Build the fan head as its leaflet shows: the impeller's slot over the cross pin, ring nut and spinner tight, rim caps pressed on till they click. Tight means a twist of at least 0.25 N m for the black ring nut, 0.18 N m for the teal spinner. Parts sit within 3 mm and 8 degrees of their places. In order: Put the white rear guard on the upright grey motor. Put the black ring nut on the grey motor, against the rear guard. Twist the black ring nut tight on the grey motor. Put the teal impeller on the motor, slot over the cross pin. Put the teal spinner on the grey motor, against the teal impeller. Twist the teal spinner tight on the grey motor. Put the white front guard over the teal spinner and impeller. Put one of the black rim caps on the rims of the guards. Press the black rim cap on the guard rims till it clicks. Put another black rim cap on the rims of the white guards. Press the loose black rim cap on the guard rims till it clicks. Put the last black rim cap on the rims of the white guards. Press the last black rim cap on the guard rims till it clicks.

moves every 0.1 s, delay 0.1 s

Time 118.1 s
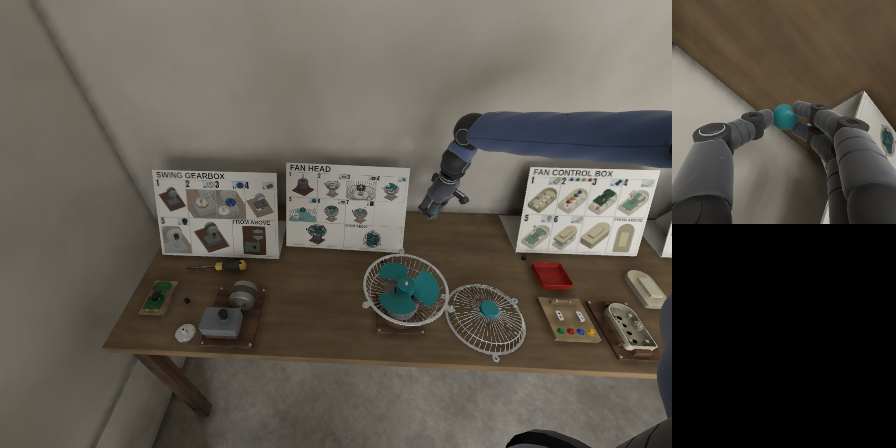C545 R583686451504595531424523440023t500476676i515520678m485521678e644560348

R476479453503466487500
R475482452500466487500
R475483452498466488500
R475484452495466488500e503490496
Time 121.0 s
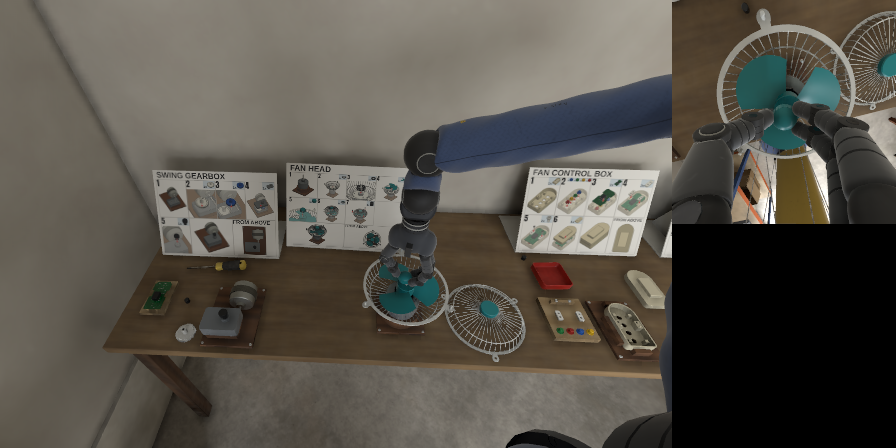C545 R544673374503600499593497463023t500476676i515520678m485521678e638544353

hold
R500499499
R501500499
R502501498
R503503498
R503503498
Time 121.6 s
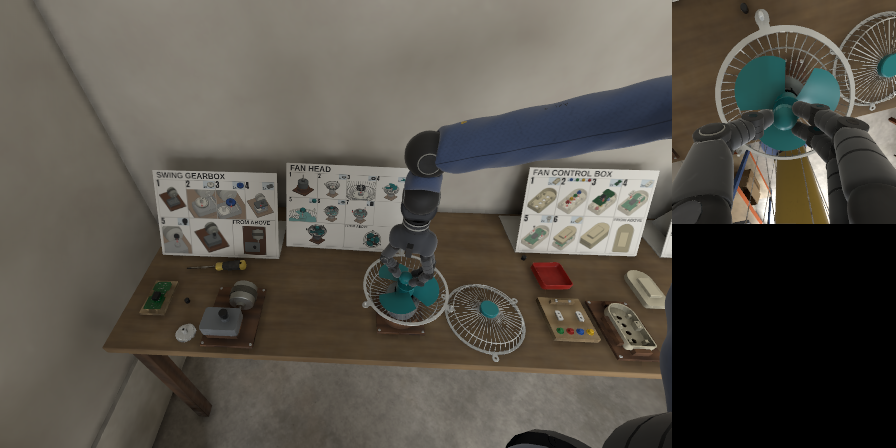C545 R545673374503600499593497463023t500476676i515520678m485521678e638545353

R501504498
R500504498
R499504498
R499504499
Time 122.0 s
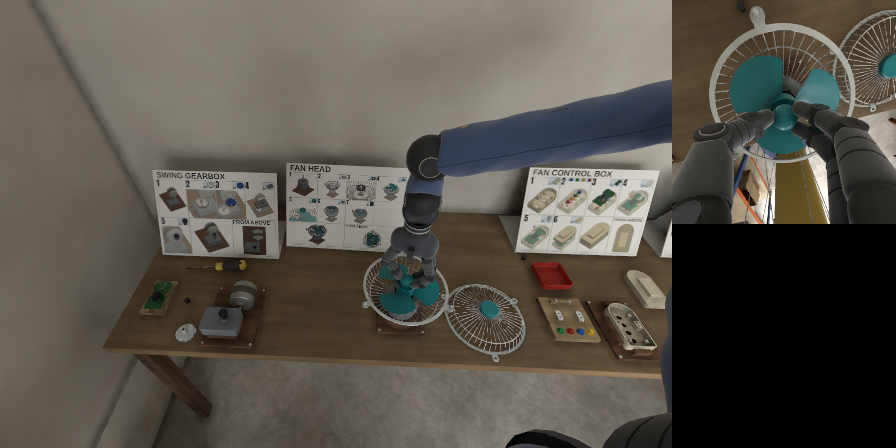C545 R546675374503600499593497463022t500476676i515520678m485521678e639546353

hold
R499498499
hold
hold
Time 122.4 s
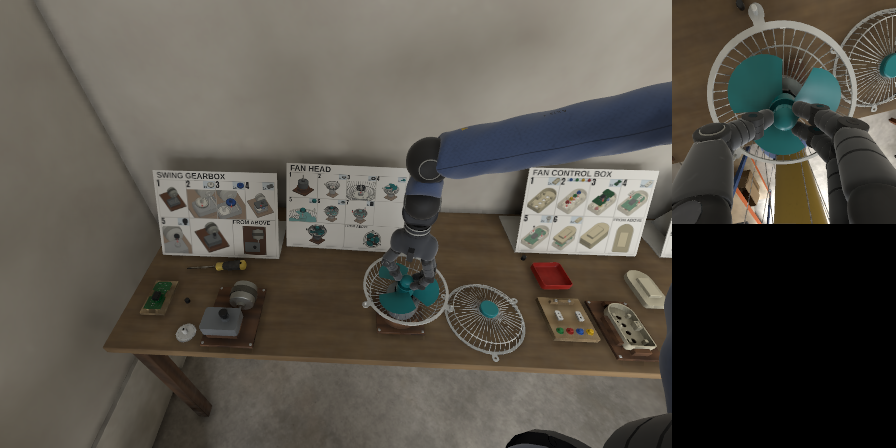C545 R546676374503600499593497463022t500476676i515520678m485521678e639547353

hold
hold
hold
R500499500501521499500
R500499500501541499500
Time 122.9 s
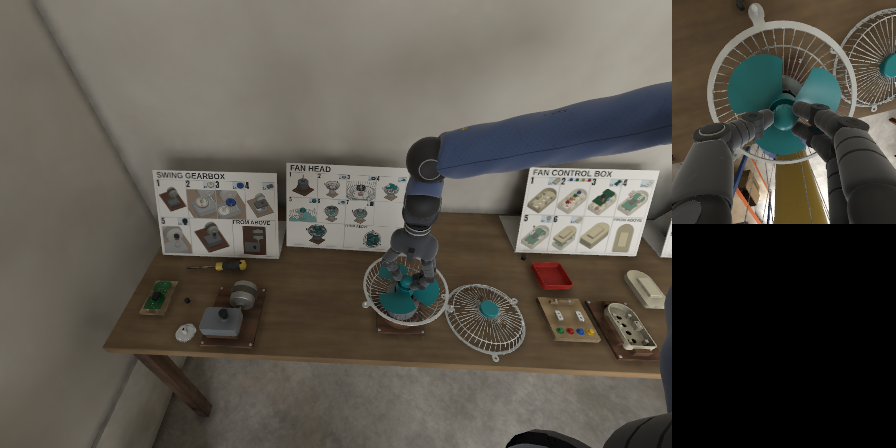C545 R546676373503600499592497461022t500476676i515520678m485521678e639546353

R500499500501550500500e507506495
R500499500500551500500
R500499500500552500500
R500499500500549500500t500516494i500488496m500487496
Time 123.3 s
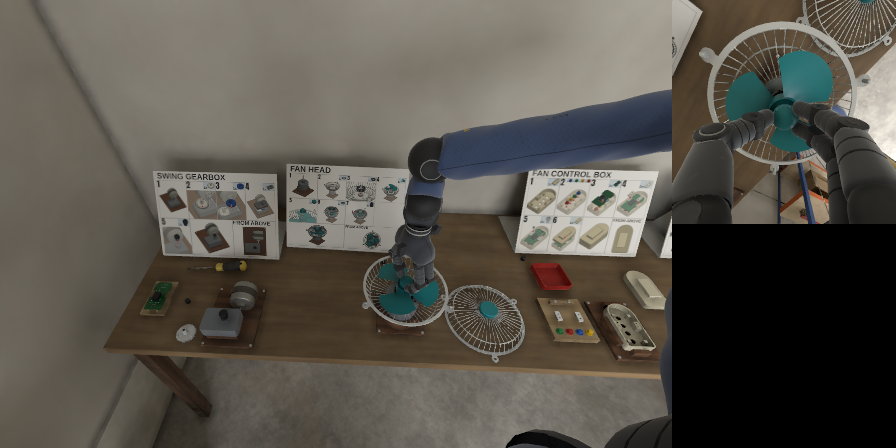C545 R546677374502600497544497410022t500476676i515520678m485522678e640549352

R500498499501538500500t500505499i500496499m500495499
R500498499501524500500t500499500i500501500m500501500
R499499499500512500500t500498500i500502500m500502500
R499499500t500497500i500503500m500503500e501496499
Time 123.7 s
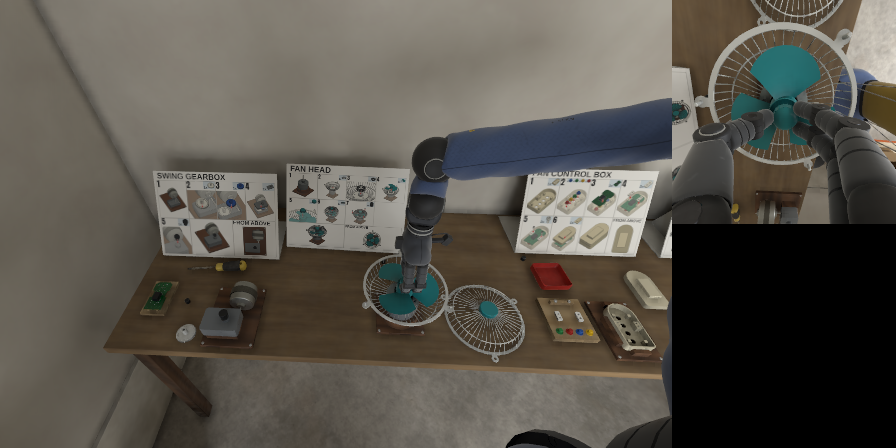C545 R546677374500600497499497400026t500475677i515522678m485523679e642552350

Rt500496500i500503500m500503500
Rt500488500i500514499m500513499
Rt500481500i500523499m500522498
Rt500485500m500517499
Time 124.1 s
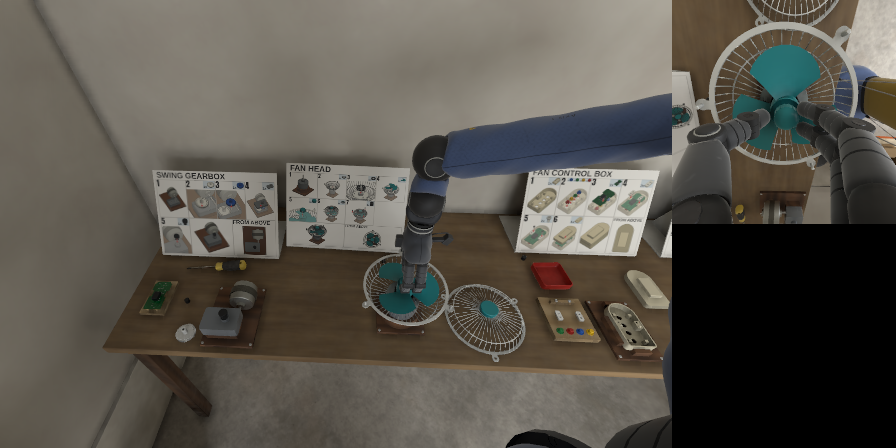C545 R546676374500600497497497400035t500470677i515526678m485528679e642550350

Ri500511500m500509500
Ri500502500
R500499497
R506499490m500499500
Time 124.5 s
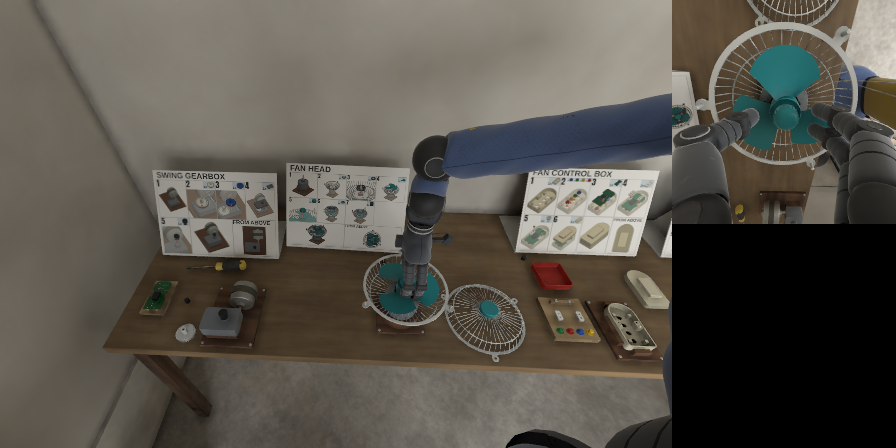C545 R546676374500600497497497400067t500455677i515545678m485544678e642550350

R513500481i500499500
R512500476
R506500476
R501499480
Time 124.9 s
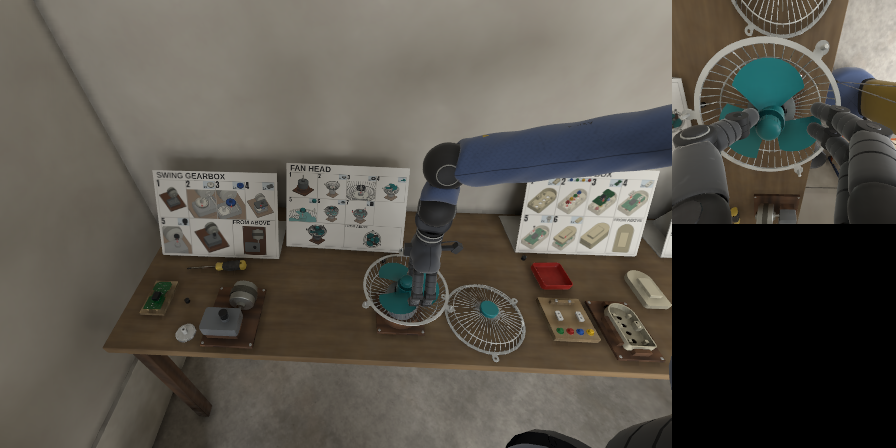C545 R550677367500600497497497400067t500455677i515544678m485544678e647551346

R500499483
R498499484t500505500
R495499484t500508499
R490498485t500509499e496499503
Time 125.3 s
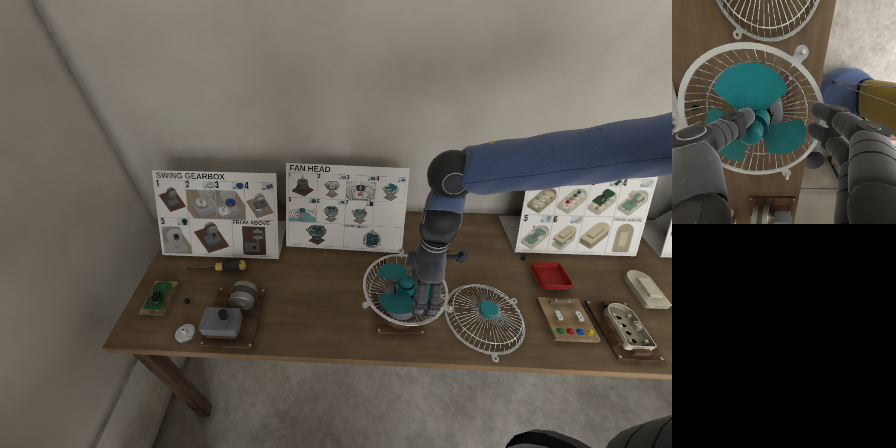C545 R551677360500600498496498400071t500450677i515544678m485544678e649552344

R486498488t500507499
R484498493t500504500
R484499496
R484500499t500497501
